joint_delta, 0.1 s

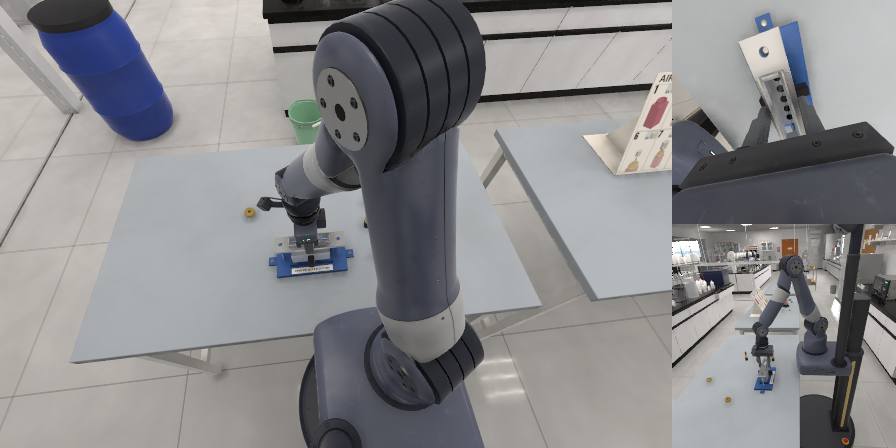R joints -30 31 112 -1 38 -59, 356 171 102, 0 -1 -100, 100 0 0, 41. Torso joints 575. Base. Head -7 58. Camera 9 146 735, 52 -6 -85, -12 -99 0

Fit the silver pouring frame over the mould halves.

R498510502500488502490 B500500500 E500500
